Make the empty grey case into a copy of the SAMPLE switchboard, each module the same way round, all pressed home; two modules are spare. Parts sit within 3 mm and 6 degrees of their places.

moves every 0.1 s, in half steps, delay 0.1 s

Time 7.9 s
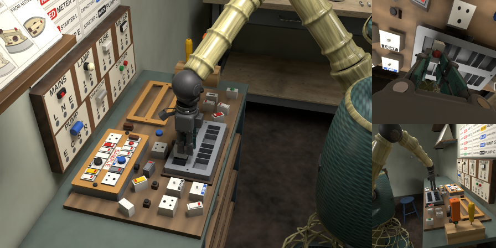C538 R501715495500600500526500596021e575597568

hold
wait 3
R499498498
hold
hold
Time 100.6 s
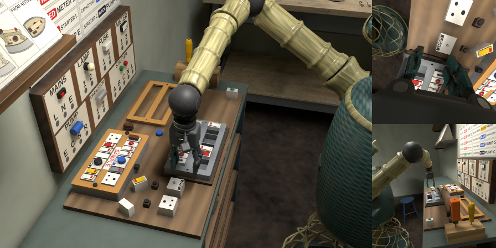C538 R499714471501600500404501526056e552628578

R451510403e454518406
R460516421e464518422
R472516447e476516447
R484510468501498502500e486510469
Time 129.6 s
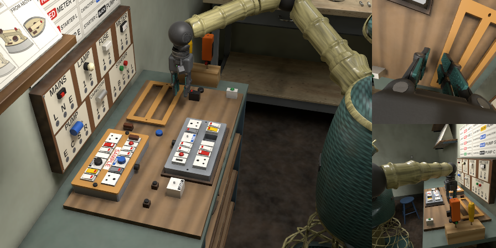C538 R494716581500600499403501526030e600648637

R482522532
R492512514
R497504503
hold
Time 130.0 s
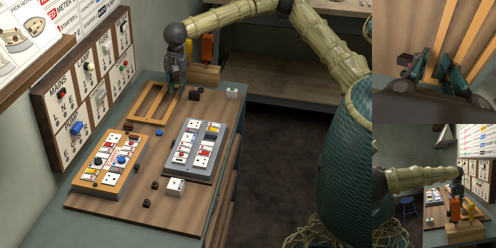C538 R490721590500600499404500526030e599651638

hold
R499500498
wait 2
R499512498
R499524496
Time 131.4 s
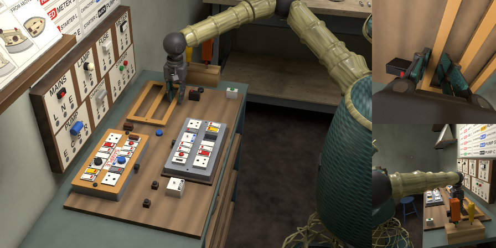C538 R489730589500600500403500525030e597654639

hold
hold
hold
hold
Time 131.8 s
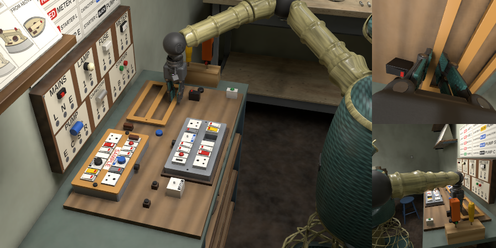C538 R489730589500600500403500525020e597654639

hold
R501490497
R502478495
R506458487
R514442475
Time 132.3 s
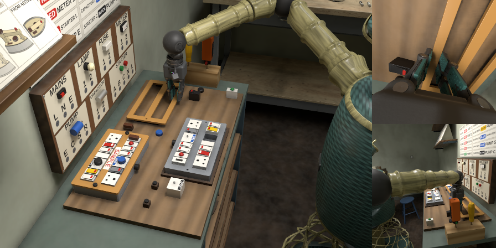C538 R490727589501600500403501525020e597653638

R524432457e513474495
R531434439
R537450428
R541466421498500501500
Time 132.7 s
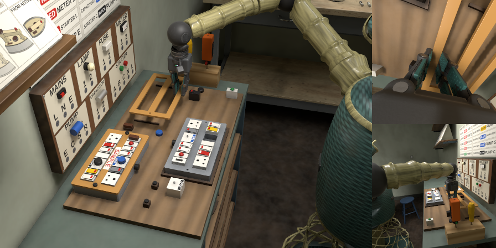C538 R496713576500600501403500526020e600645636

R545482419e502482493
R546492417e497486493
R546496417e492486490
R546498417
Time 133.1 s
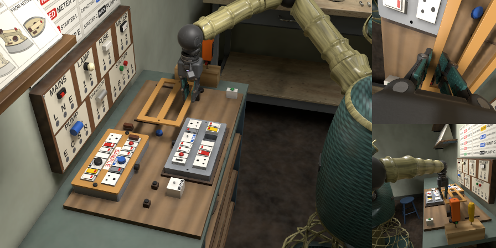C538 R505711561500600501403500526020e600642635

R544498417
R544498417
R544498417e482482479
R546498419e480484480
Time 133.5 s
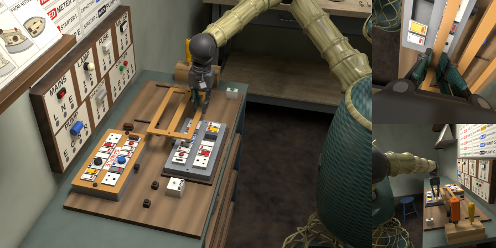C538 R516711542500600501403500526020e596636629

R545498419e478478474
R543498420e476474470
R538504426e474480471
R534510436
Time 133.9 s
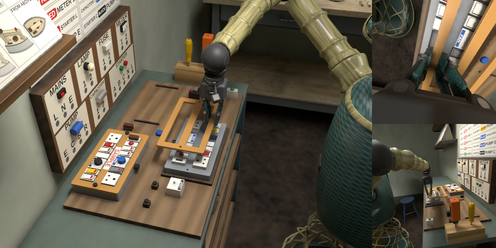C538 R524711527500600501403500526020e592632625

R524522457
R515532473
R508532486
R502524495
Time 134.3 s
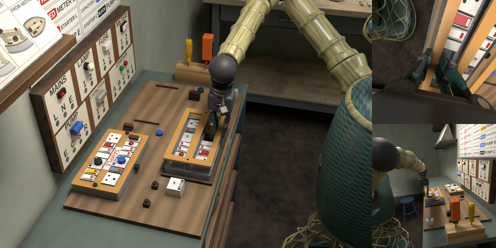C538 R529717519500600501403500526020e587630620

R499512498
hold
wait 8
R499500498
R499504498e497510503
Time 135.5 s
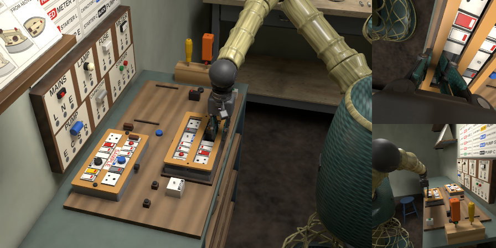C538 R529719518500600500403500526020e585631620

R499508498e495510504
R501510497
R501510497
R501510497499500503500
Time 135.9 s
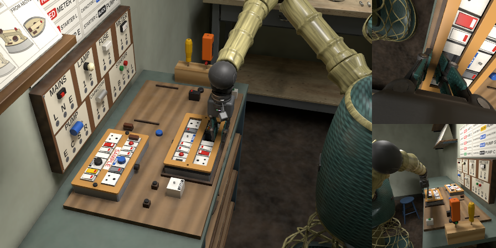C538 R529721518500600500403500526020e584632620

R500510500
R500510500
R500506500
hold
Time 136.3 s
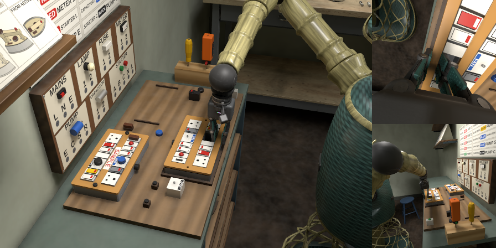C538 R529723518500600500403499526020e584633620

R500498500
hold
hold
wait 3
R501500497500500500510
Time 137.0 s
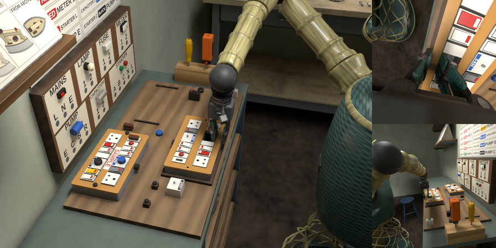C538 R529723518500600500403500526020e584633620

R500500500500500500508
R500500500
hold
hold
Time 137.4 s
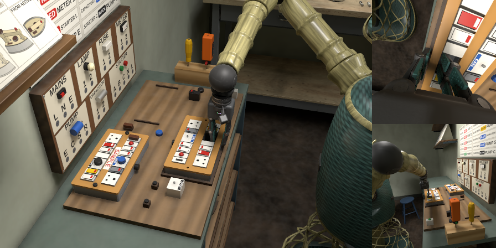C538 R529723518500600500403500526028e584633620

hold
R500492500
R500482500
R499472498
R497468497500500500472
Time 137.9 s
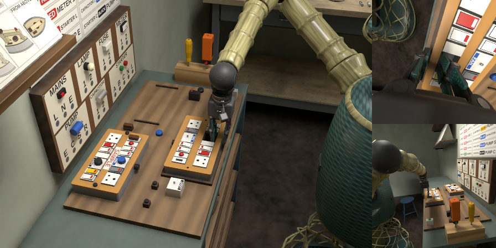C538 R529720518500600500403499526028e585631620

R483474496
R467486493e482500487
R446494486e466506477
R429500482e457506469
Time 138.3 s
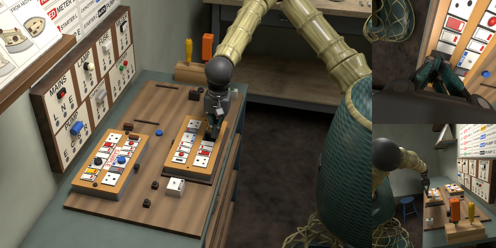C538 R524716517500600500403500525000e584630618

R432502483e458506469
R446502486e467504476
R469510492e477506485
R486518497e487508494
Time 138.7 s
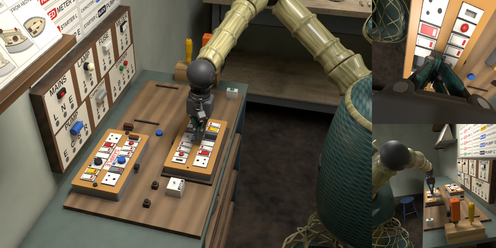C538 R510717514500600500403500526000e574632612

R497520497e494508500
R499516498
R500510500
R500504500
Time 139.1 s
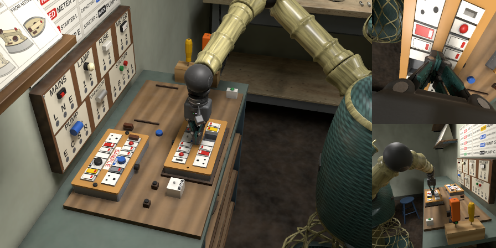C538 R510721513500600500403500526000e573633611

R502502499
hold
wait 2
R500502500
R500506500
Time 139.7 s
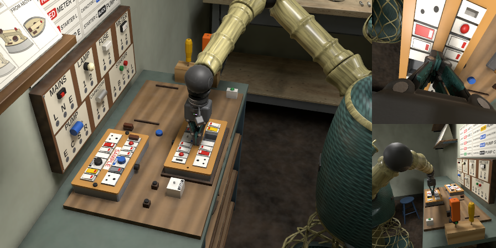C538 R510721513500600500403500526000e573633611

R500510500
R499512498
R499512498
R499518498
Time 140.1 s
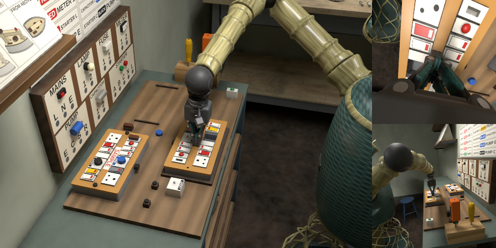C538 R510722513500600500403500526000e573633611

R500522500
R500526500
R500530500
R498502501500500500500
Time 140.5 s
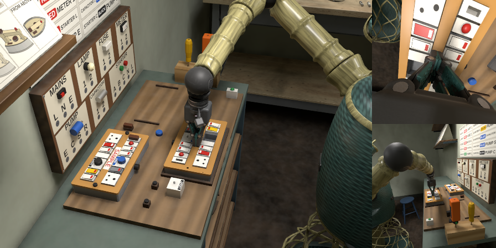C538 R510722513500600501403499526000e572633611

R500502500
R500502500
hold
hold
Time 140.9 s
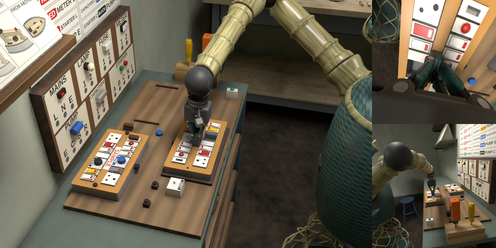C538 R510722513500600501403499526000e573632610

hold
R501492497
R501482497
R499466498
R498458494499500498540e506490500
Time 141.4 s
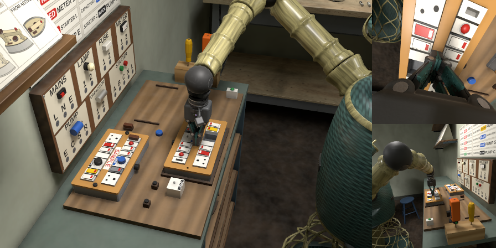C538 R510720513500600501403500526000e574630610

R492466479499500498540e493492488
R485480461500500500540e476490470
R475490433500500500535e456488446
R466496410e442488425
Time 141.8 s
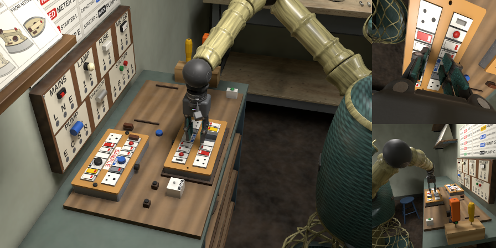C538 R508714509500600500403500526042e572629607

R460500393e432492410
R458500388e433496406
R458500388e438498403
R461502395e446502407
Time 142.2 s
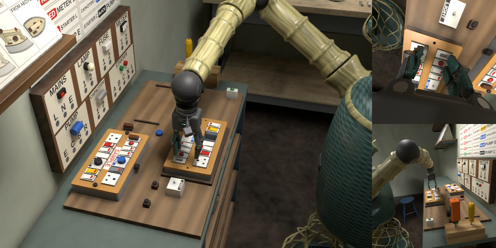C538 R500713488501600500403501525057e558627589

R469506411e456506422
R477510434e468508444
R486510463e482506468
R492510484e491504488
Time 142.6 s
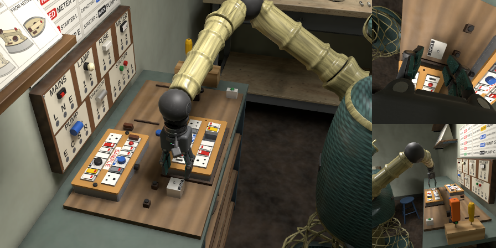C538 R493715467501600500403501525057e548628570

Re497504497
R500504500
hold
R500500500
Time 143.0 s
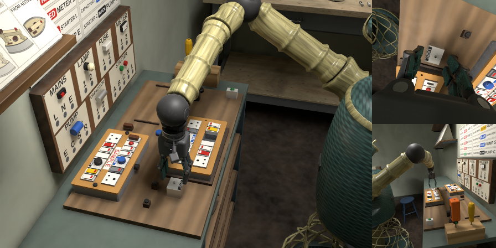C538 R492716466501600500403500526057e547629569

hold
hold
R500512500
R500524500
R500532500
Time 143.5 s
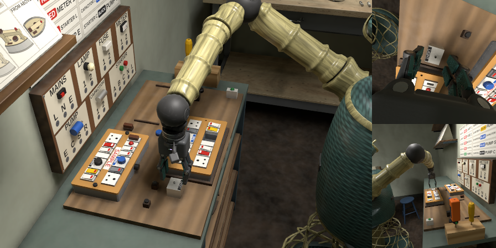C538 R492717466500600500403500526057e547629569

R502530499
R502524499501502502500e493512503
R500518500e494510502
R500510500500500500500
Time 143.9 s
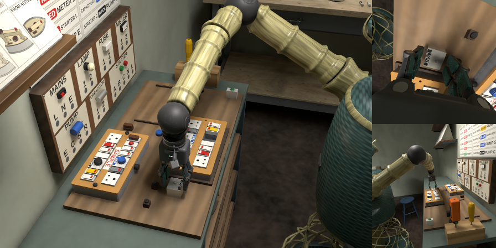C538 R493723466500600500403500526057e545632569

R500504500
hold
R500500500500500500474
hold
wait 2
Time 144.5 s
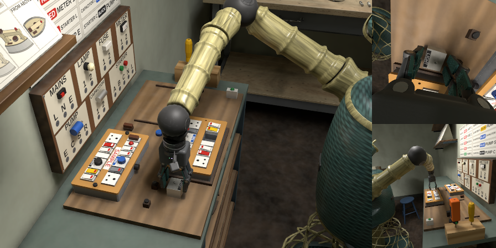C538 R492725466500600500403500526057e545632569

hold
hold
hold
hold
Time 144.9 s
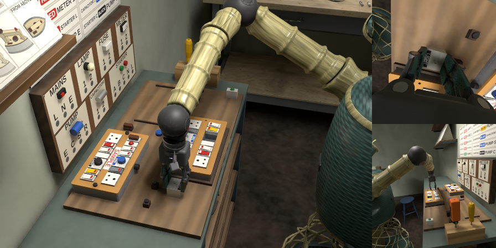C538 R492725466500600500403500526043e545632569

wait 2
R500492500
R501480502
R505460507
R508444516e522476519
R520436535e534474539
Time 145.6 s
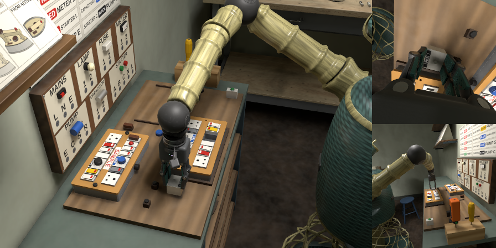C538 R493720467500600500403500526043e546630570

R530436557e545472558
R543448580e557476579
R551466596e564486591
R557484607e571494599
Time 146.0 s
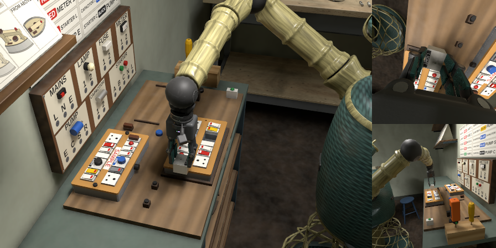C538 R499708479499600500403499526043e556624582

R558494611e576500600
R558498611e577508597
R557500607e580514594
R550504594e572516580
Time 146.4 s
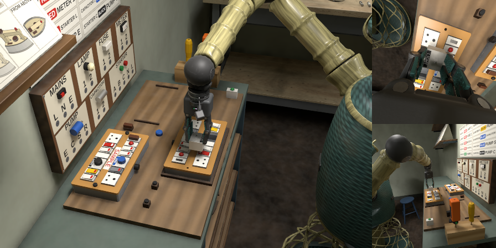C538 R511705502499600500403499526043e572624604

R541510576e558518564
R527522550
R515532529
R507530512
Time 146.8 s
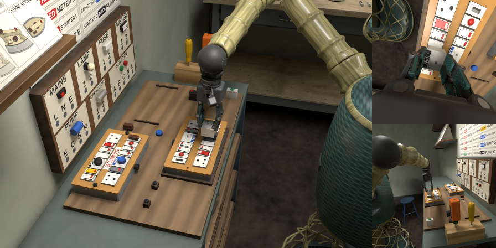C538 R520708519499600500403500526043e585628618

R502522506500500500500
R501512502
R500506500
hold
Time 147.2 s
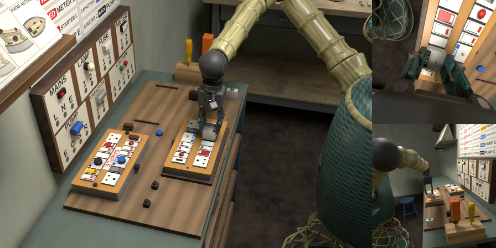C538 R521713521500600500403500526043e585630619

hold
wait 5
R501502497
R501506497
R499510498
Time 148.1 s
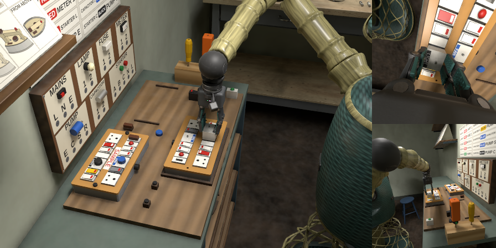C538 R521713520500600500403500526043e585630619

R500510500
R500510500
R500510500
R500512500
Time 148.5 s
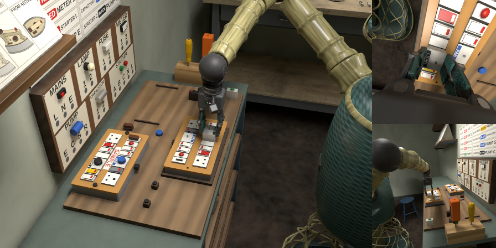C538 R521716520500600500403500526043e584631619

R500512500
R501512497e495510504
R501510497
R500510500
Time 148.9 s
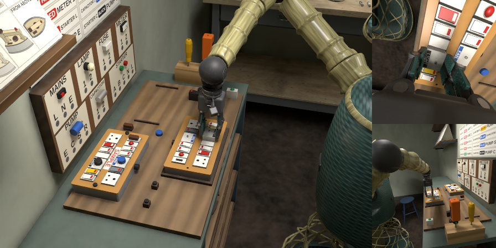C538 R521718520500600500403500526043e583632619

R500510500
R500512500
R502512499
R502510499
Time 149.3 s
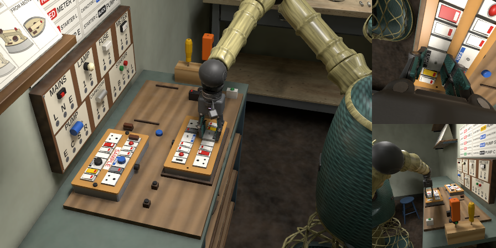C538 R521721520500600500403500526043e583633619

R501506497
R501504497
hold
hold
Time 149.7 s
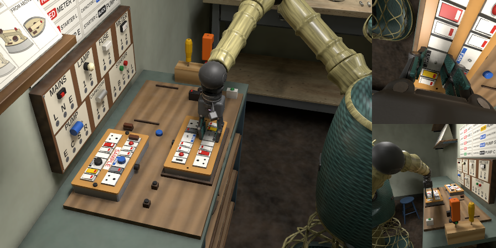C538 R521722521500600500403500526043e582633619

R500502500498500501510
R500500500498500501509
hold
hold
hold
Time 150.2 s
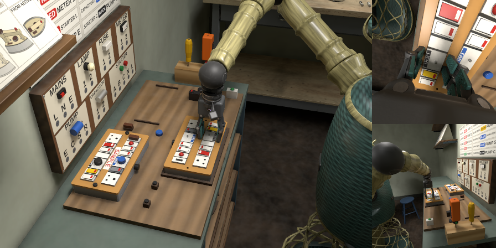C538 R521722521500600500403500526052e582633619

hold
R499490498
R499480498
R499468498e508492499
R496462501500500500485e509492501
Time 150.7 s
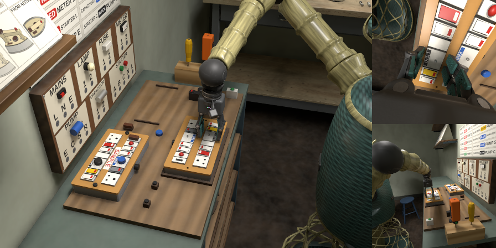C538 R521718520500600500403500526052e584632619

R479468508e504494499
R461482515e491502493
R434494523e480512492
R411498531e472514489
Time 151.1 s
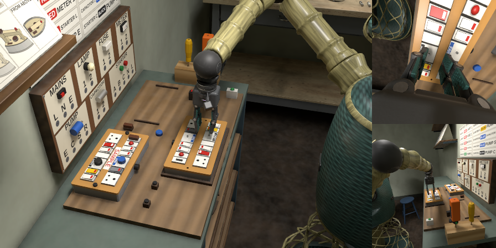C538 R515714523500600500403500526037e584632619

R394500537e466516483
R389502541e461520481
R389508541503500501500e457522477
R399516538e457526477
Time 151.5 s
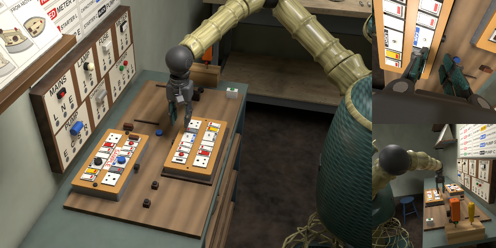C538 R492713531501600499403501526037e577635616

R419528528e461528482
R442538522
R466534513
R485526506
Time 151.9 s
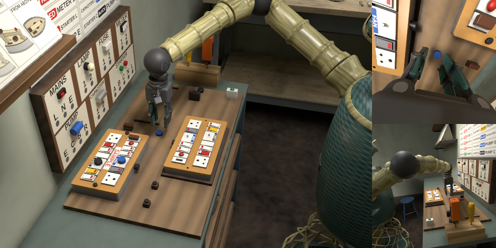C538 R476721537501600500403501526037e567642612

R496512500
R500506500
hold
hold
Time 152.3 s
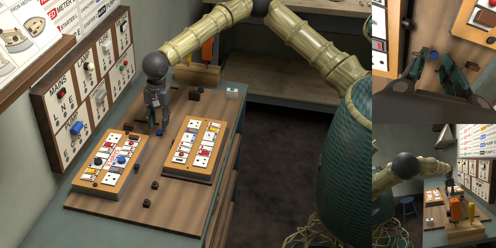C538 R475723537500600500403500526037e567643612

hold
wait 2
R499512498
R499524498
R500530500
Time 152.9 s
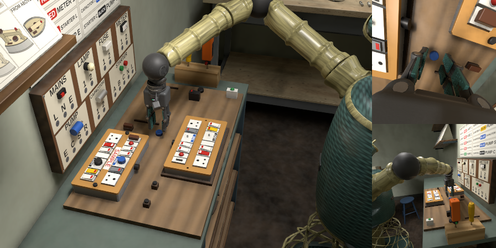C538 R475725537500600500403500526037e566643612

R500530500e495518504
R499524498e495518504
R500516500
R500508500
